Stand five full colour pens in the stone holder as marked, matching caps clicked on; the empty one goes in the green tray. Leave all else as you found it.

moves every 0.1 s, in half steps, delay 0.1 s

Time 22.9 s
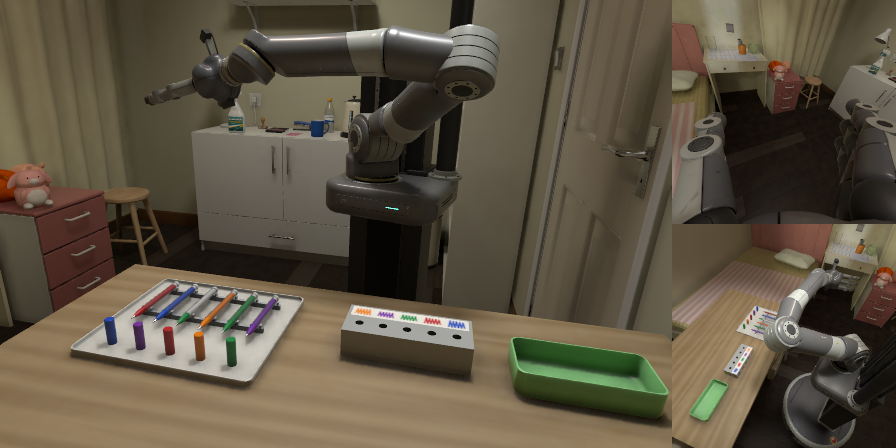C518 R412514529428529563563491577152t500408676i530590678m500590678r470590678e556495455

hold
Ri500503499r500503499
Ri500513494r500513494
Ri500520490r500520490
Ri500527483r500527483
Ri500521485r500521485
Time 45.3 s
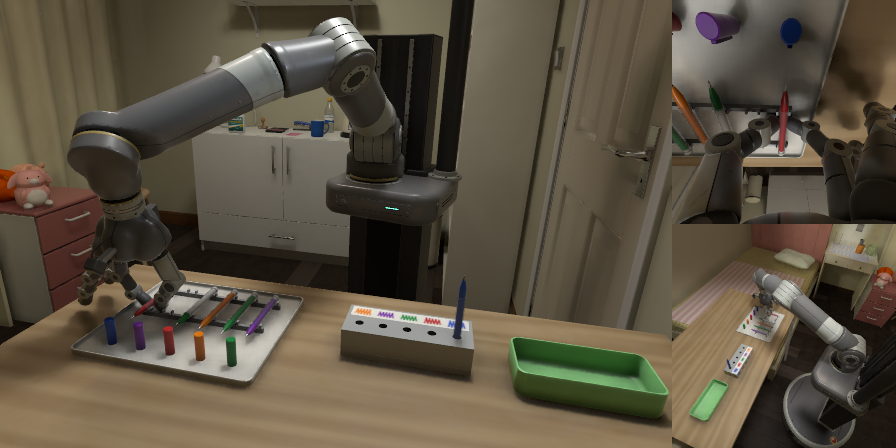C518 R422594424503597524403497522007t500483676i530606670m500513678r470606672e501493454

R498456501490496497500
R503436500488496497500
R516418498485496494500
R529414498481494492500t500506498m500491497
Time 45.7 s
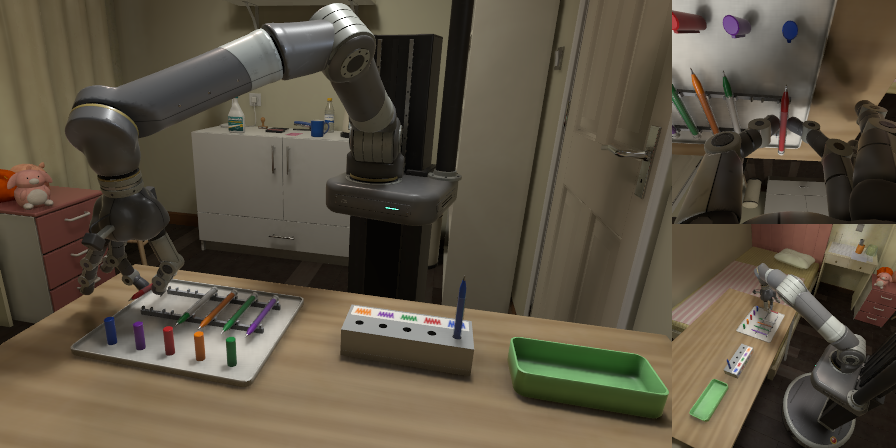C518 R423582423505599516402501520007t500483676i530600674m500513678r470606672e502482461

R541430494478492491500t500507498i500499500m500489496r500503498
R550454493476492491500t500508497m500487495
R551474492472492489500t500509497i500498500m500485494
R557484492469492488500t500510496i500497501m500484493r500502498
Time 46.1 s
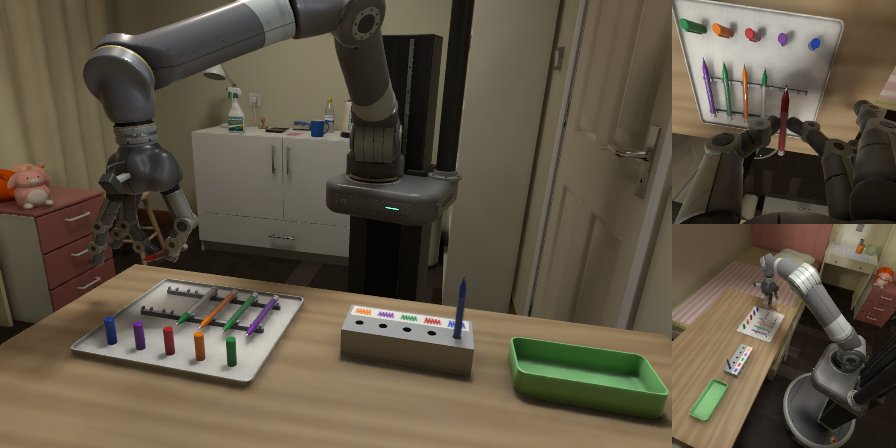C518 R433569422510599499401510513007t500483676i530598675m500513678r470606672e507468472

R568490491466492488500t500511495i500497501m500482492e524448555
R585492486466492488500
R589492486466492491500
R590490487466492491500
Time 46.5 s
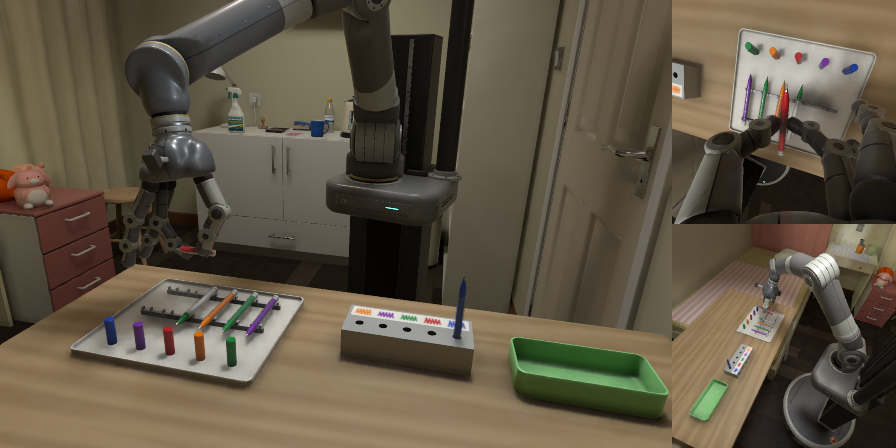C518 R449567418519595474402520502006t500484675i530595676m500513678r470602674e512457485

R592492486466492491500
R595492484467492492500
R596492485465494494500
R596492485465494494500
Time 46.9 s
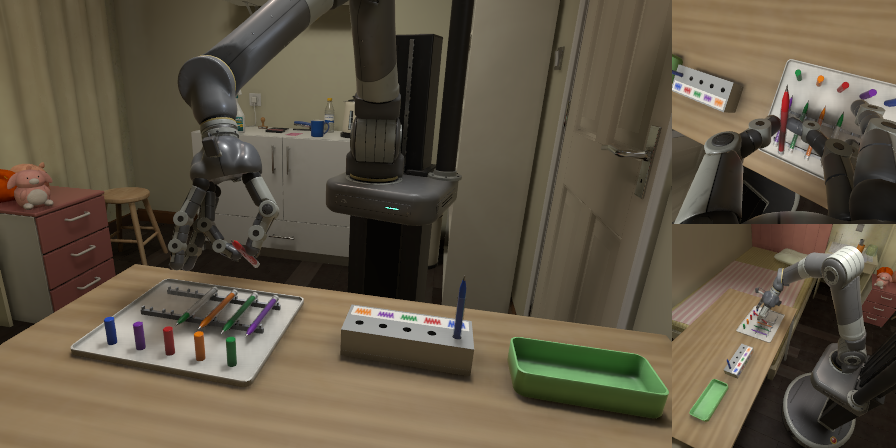C518 R470565414526584452404524490006t500484675i530595676m500513678r470602674e516449499

R596492485465492496500
R598494484465492496500
R600494483465492496500
R600494480466490498500
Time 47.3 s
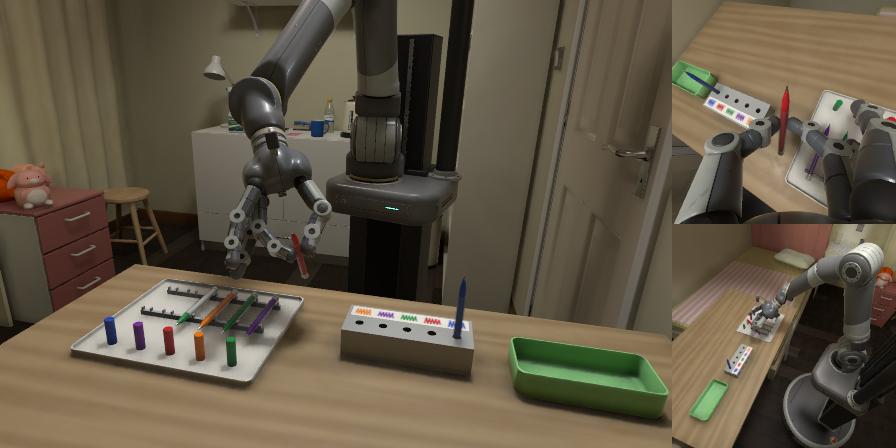C518 R492563410531567433405522478006t500484675i530595676m500513678r470602674e518445508

R601492482464490499500e518500497
R601492482466490501500
R600494480466490501500
R596494481466490501500
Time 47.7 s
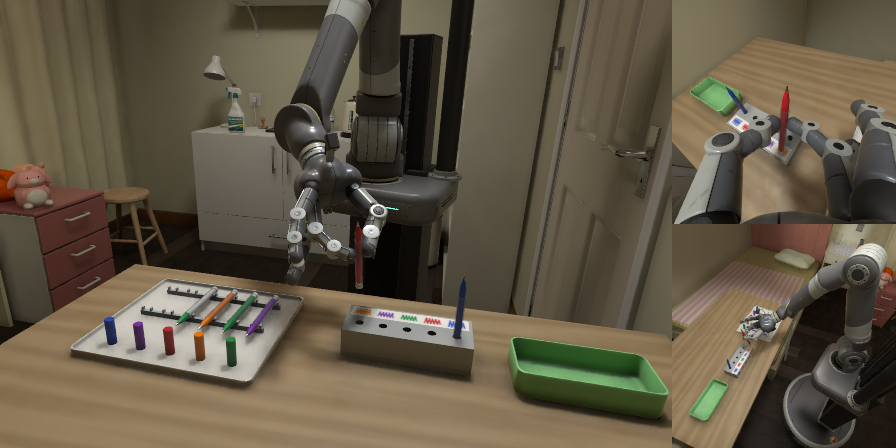C518 R515561405536549421407514466006t500484675i530595676m500513678r470602674e522446506

R586498481468490501500
R573504480471490502500
R552516476476492501500
R535524474483494500500
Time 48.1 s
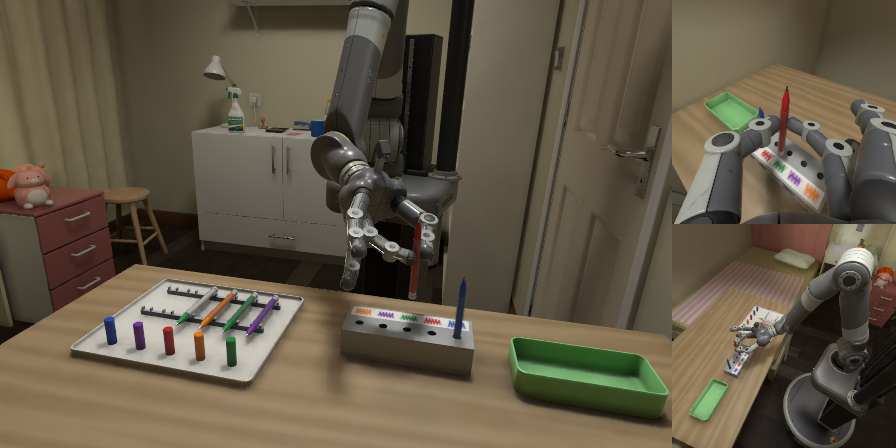C518 R531560401541533415409504458006t500484675i530595676m500513678r470602674e525449498

R519524478488496501500
R510516487493496500500
R502508493496498498500t500508497i500499501m500484493r500506496
Rm500486494
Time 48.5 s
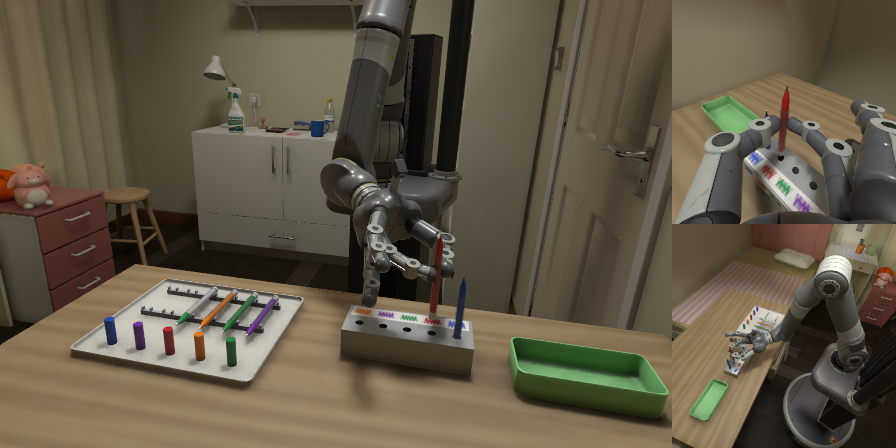C518 R537565397544525414411499455006t500484675i530595676m500513678r470602674e526455486

Rt500504499m500491497
Ri500501500r500506496
R502500499i500502499r500506496
Rr500506496
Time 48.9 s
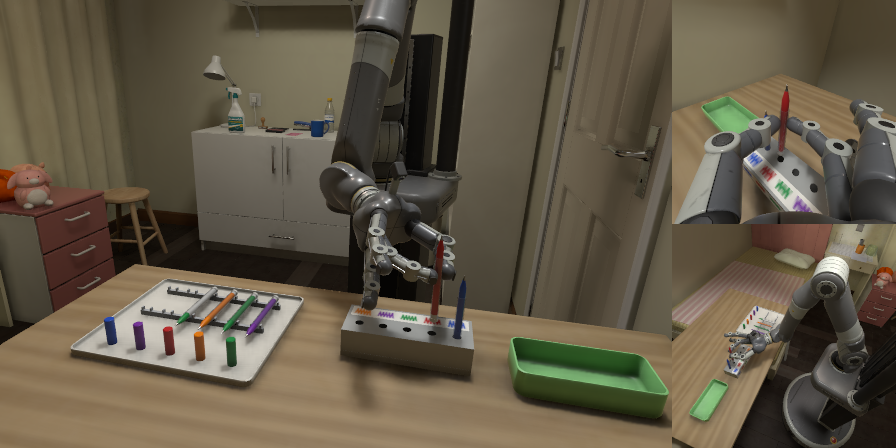C518 R537565396544524413411499455007t500483676i530595676m500513678r470603673e526456485

R500502500
R498510501501500502500
R500518500
R500520500
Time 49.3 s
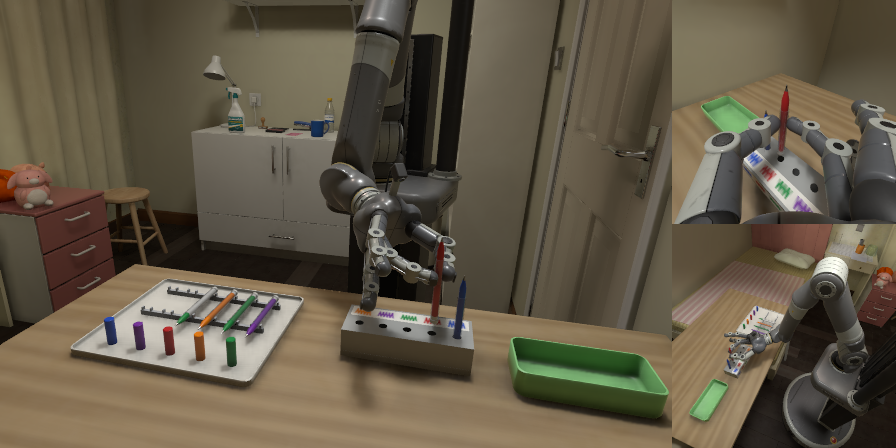C518 R537567396544525414411499455007t500483676i530597676m500513678r470604673e526457483

R500520500
R500514500
R500508500
hold
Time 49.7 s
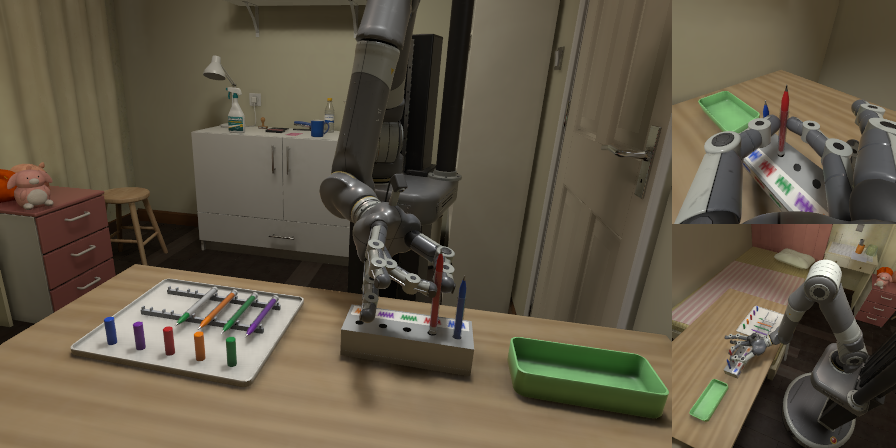C518 R537570396544525414411499455007t500483676i530597676m500513678r470604673e526459480

R500500500501500502500
hold
hold
R500514500
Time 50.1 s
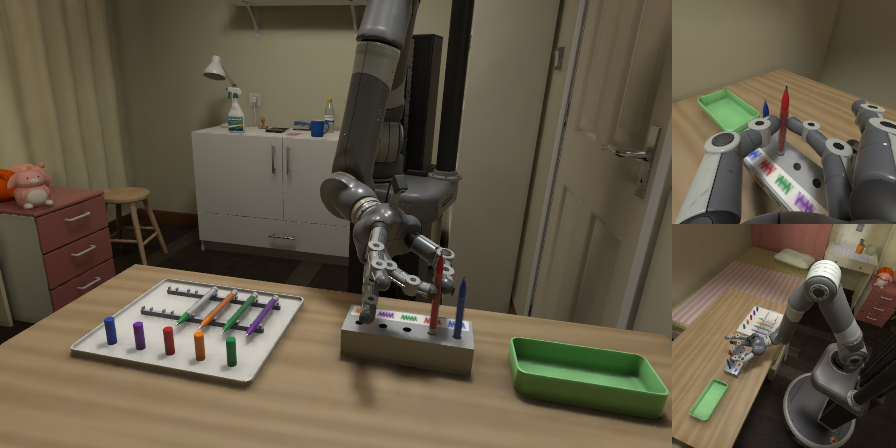C518 R537571396543526414411498455007t500483676i530597676m500513678r470604673e526459480

R500526500
R500532500
R498530501
R498522501
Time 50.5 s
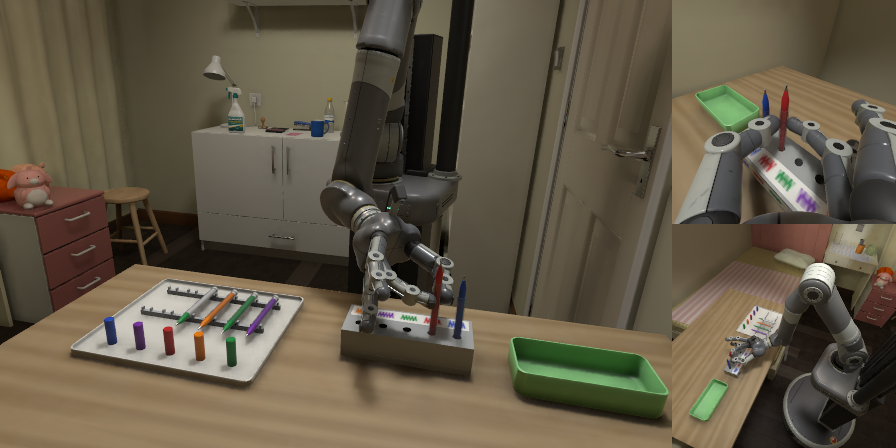C518 R537576396544526414411498455007t500483676i530597676m500513678r470604673e526464474

R500512500
hold
hold
R500500500
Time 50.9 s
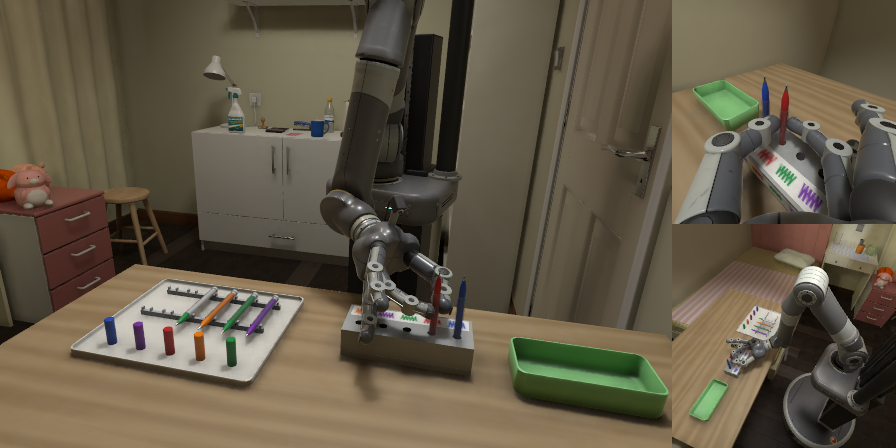C518 R537579396543526414411498455007t500483676i530597676m500513678r470604673e526465472

hold
Rt500504499i500501499m500493497
Rt500501500i500501500m500498499r500502499
R498502501t500499500i500500501m500501500r500501500
Rt500498500i500499500m500502500
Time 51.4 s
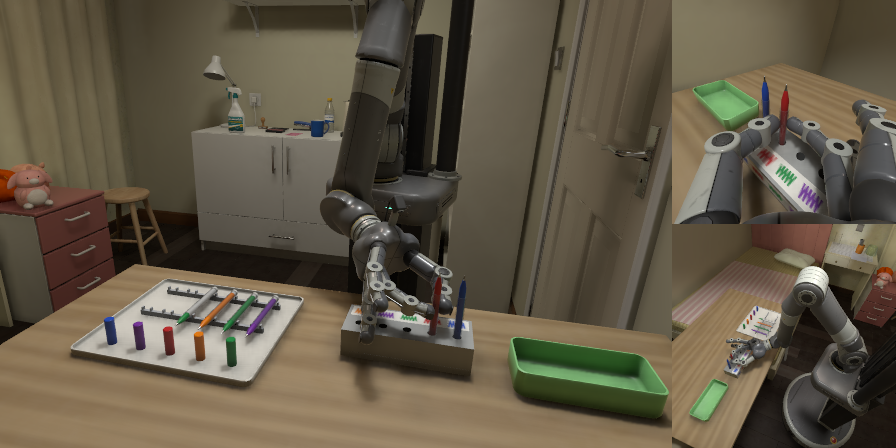C518 R537579396543526414411498455009t500482676i530598675m500514679r470604673e526465472

R498500501t500497500m500503500
R500498503t500497500m500503500r500499501
R498496504i500509496m500503500r500505497
R494492509502500499500t500499500i500518490r500513491
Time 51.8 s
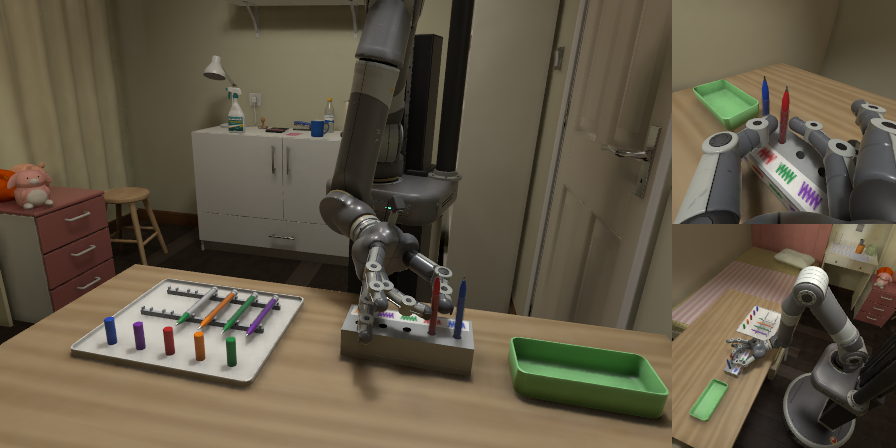C518 R537579397543526414411498455015t500479676i530596675m500517679r470605672e526465472

R489486518506502501500i500520488r500510493
R475476526511504502500i500516489r500512490
R462470523516506501500i500512491r500510492
R451478494523508500500i500507494r500509492
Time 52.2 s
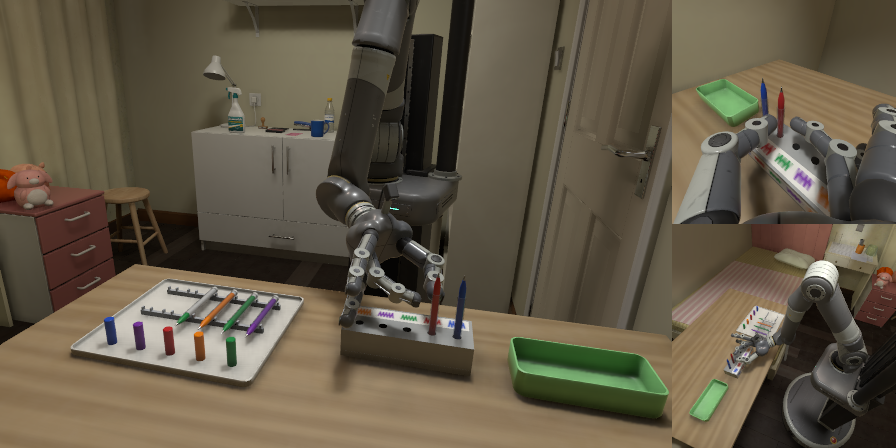C518 R533575401541531414410501457017t500479676i530618662m500519679r470617664e525460478

R442490463530510500500i500504496r500508493
R433498440534510502500r500505496
R426498431534512502500i500505496r500504496
R423498428534512502500i500505496r500502498
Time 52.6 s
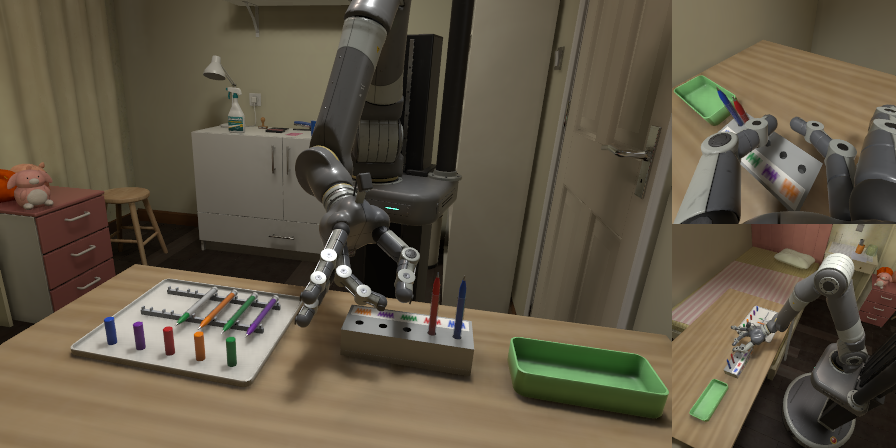C518 R517573390535552422407511466017t500479676i530620661m500519679r470624658e523454488

R426498431532512503500e502512479
R425498436532512503500e506518471
R429500446534512505500e511524462
R430500460534512505500e516528461
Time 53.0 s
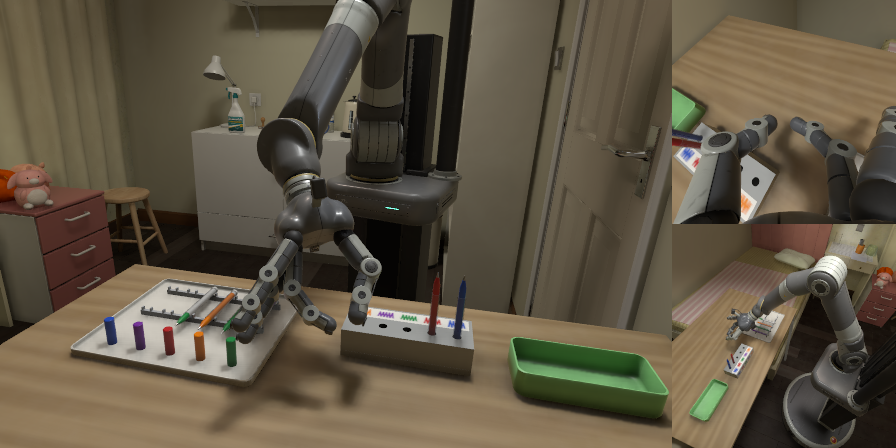C518 R499574377528571435404517477017t500479676i530624657m500519679r470625657e523458481

R435500474534512505500
R436502491535512506500
R439502506535512506500
R444502522536512508500
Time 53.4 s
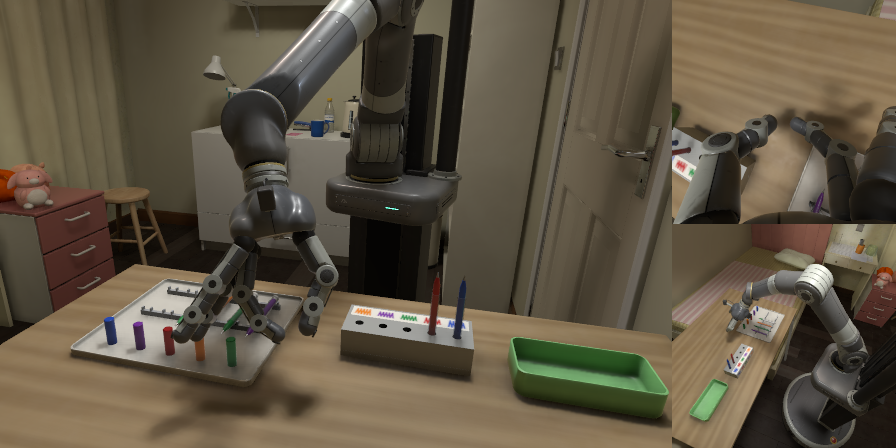C518 R485574374520586454402518491017t500479676i530624657m500519679r470625657e525465472

R448502537536512508500
R455502554535510506500
R458504567535510506500
R460504577536510508500
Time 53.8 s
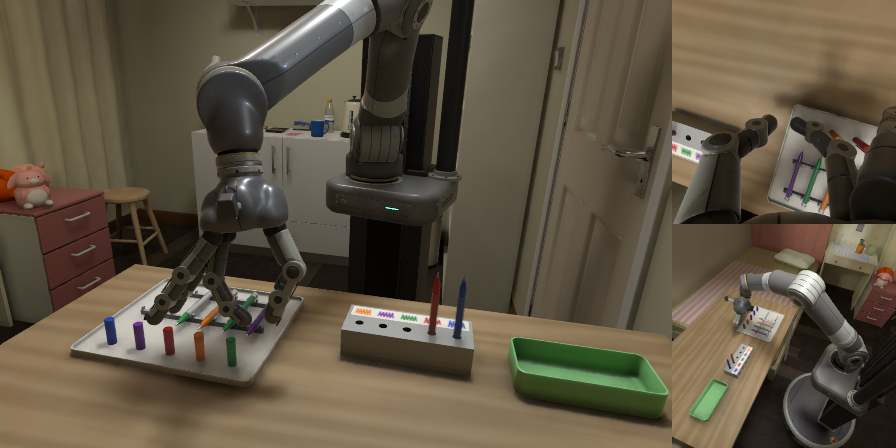C518 R474575386512597477401514504017t500479676i530624657m500519679r470625657e527469469

R462504583536510508500
R464504585536510508500e512514486
R465506584536512508500e511520482
R470516570535512506500e506528475
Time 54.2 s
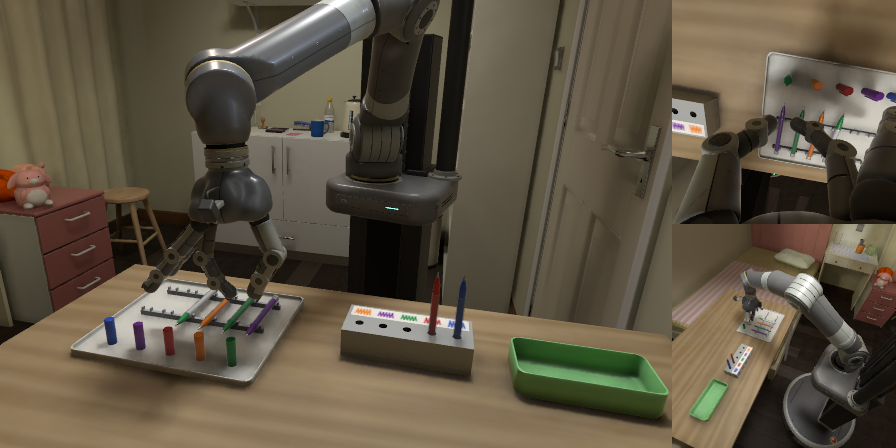C518 R466575403506600499401506513017t500479676i530624657m500519679r470625657e529470467

R478528554532510506500
R486542535526506505500
R496548521520504503500
R497540510512504503500
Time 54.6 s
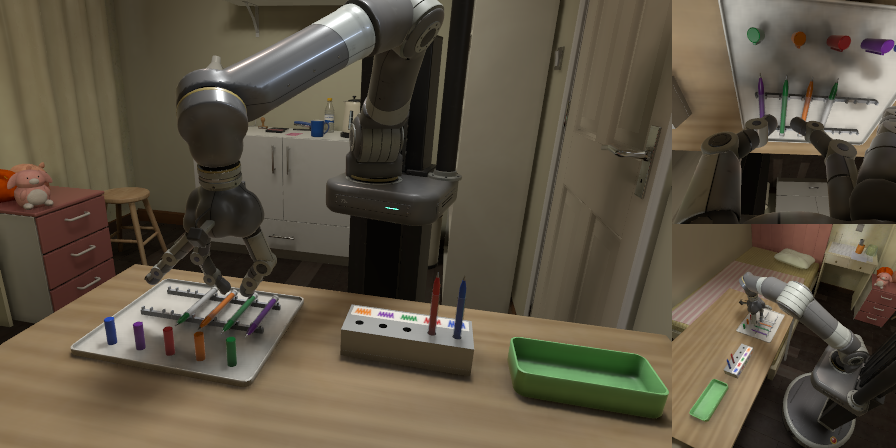C518 R462582413502598519402498521017t500479676i530625657m500519679r470625657e530477461

R500526503507502502500
R503514500503500500500
hold
R500502500
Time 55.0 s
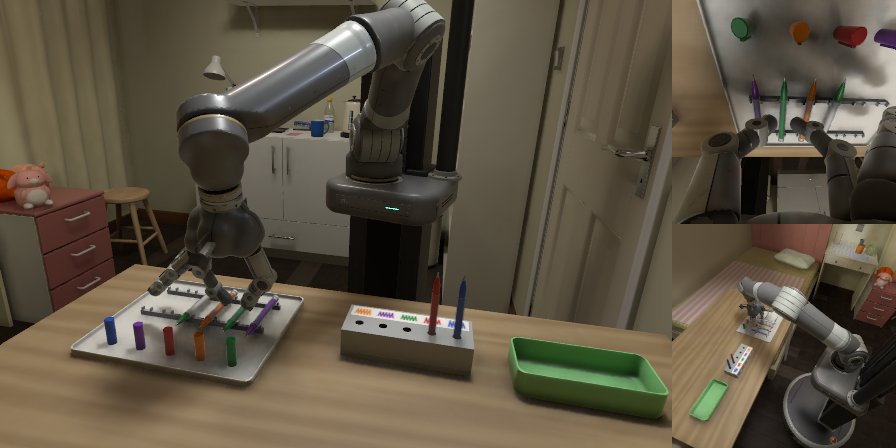C518 R461587414501597524403495522017t500479676i530625657m500519679r470625657e530482457

hold
hold
R498512501
R500524503500502500500
R500528503
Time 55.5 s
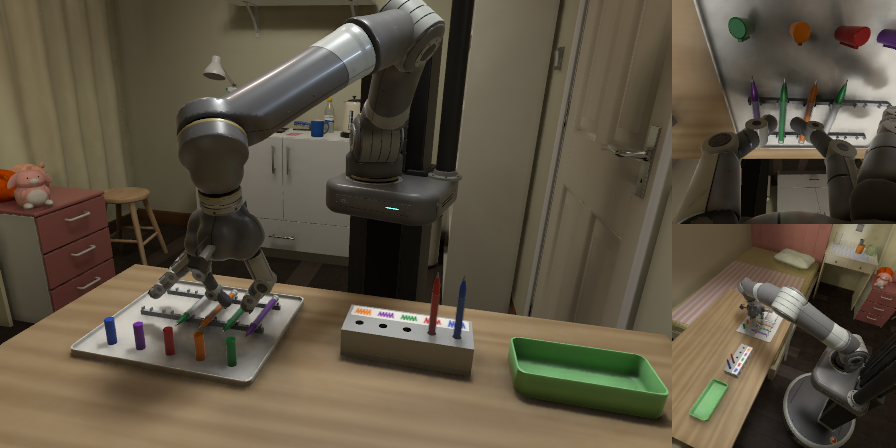C518 R461590415501597524403496523017t500479676i530625657m500519679r470625657e530483456

R500522500
R500516500
R500510500
hold
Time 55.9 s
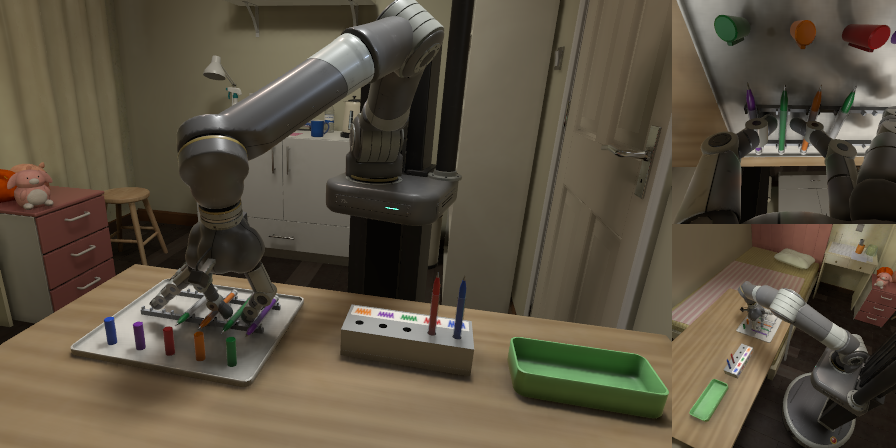C518 R461594414501597524403496523015t500479676i530625657m500517678r470625657e529485455

Rm500501500
hold
Rm500502500
Rt500505499m500497500
Rt500506499m500496500
Rt500506500
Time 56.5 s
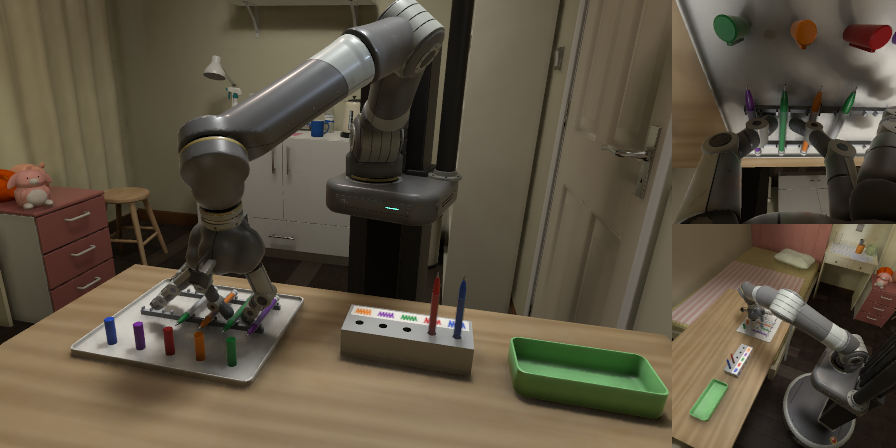C518 R461594415501597524403495523012t500481676i530625657m500516678r470625657e529485455

Rt500500499m500496500
Rt500502499m500497499
Rt500507497i500497502m500491496r500495504
Rt500511496i500493506m500485493r500493506
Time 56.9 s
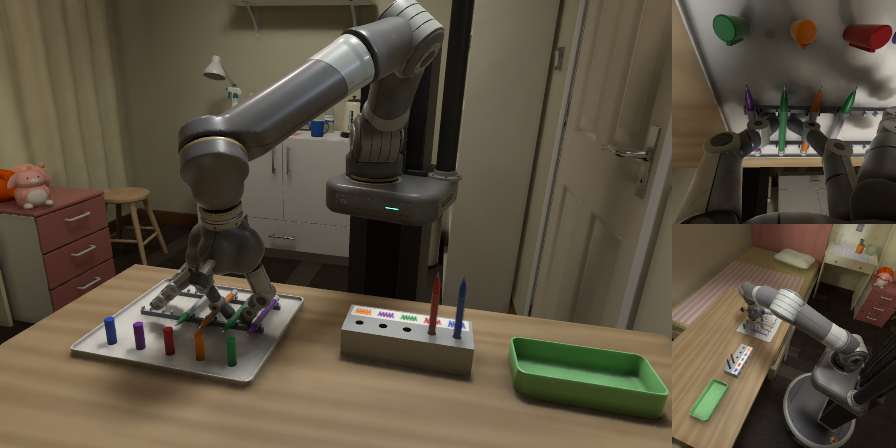C518 R461594415501597524403496523008t500482676i530624658m500513678r470624658e529485455

Rt500512495i500493506m500484493r500493506
R500500500i500492506r500492506
Ri500492506r500492506
Ri500492506r500492506
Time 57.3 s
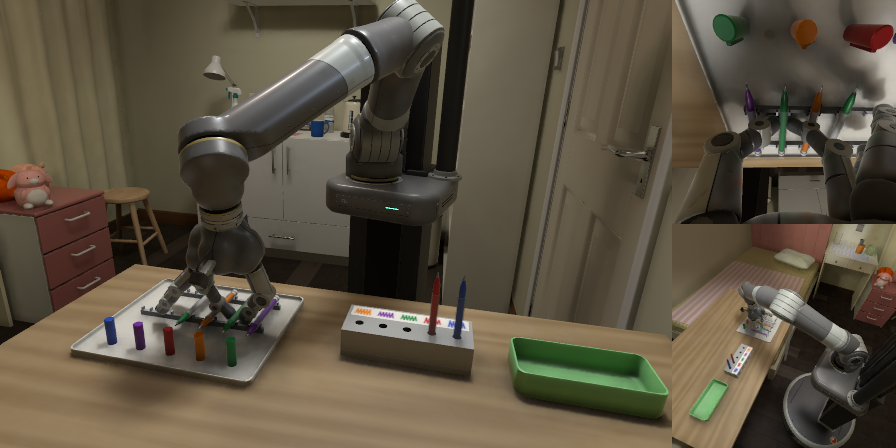C518 R461594415501597524403496523006t500483675i530615665m500513677r470615665e529485455

Ri500492505r500492505
Ri500492505r500492505
Ri500493504r500492505
R498490501499498498500i500493504r500492504
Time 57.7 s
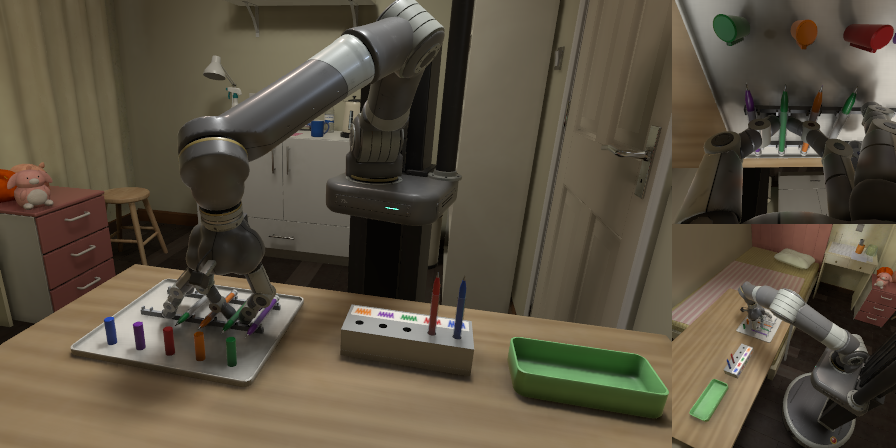C518 R461594415501597524403496523006t500483675i530606671m500513677r470606671e529485455

R498476501496498498500
R500456503492498496500
R503436500489496496500i500497501r500495502
R513420498484494495500
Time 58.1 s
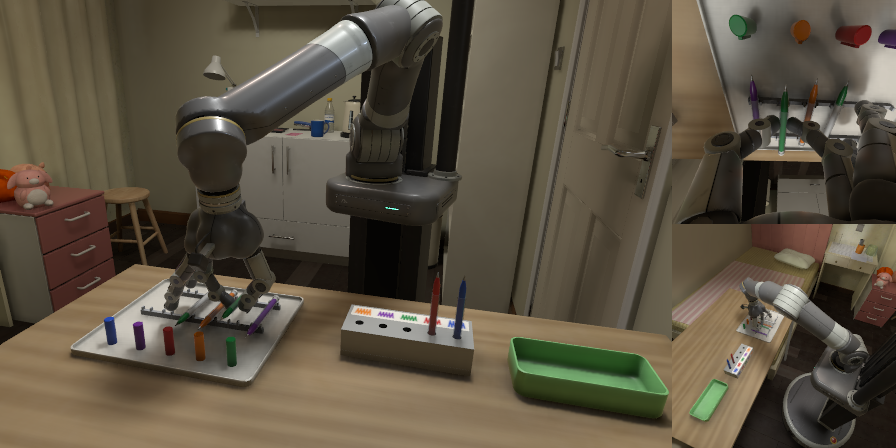C518 R461587415503598520402499521006t500483675i530600674m500513677r470598675e529481458

R526414498480494493500t500511496i500497501
R533430498478494491500i500497501e509440558
R535454496474492489500e506448555
R532476496472492489500
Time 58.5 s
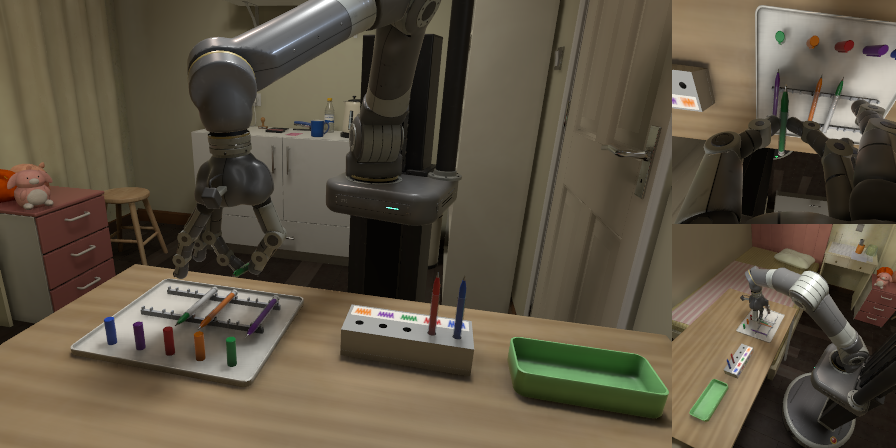C518 R467571414507600504401507516006t500483675i530596676m500513677r470595676e530467471

R529484498469492488500
R532488499469490488500
R536488498467492490500
R544490495467492490500
